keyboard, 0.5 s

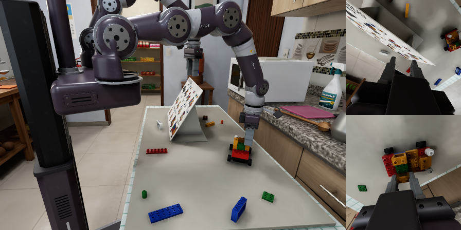R 313 356 675, 1 100 0, 36 0 93, 31. L 100 123 955, 0 100 0, 48 0 -88, 40. Base. Camera 1262, 0 34 94, 100 -1 0

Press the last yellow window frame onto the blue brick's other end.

R> f6 x10
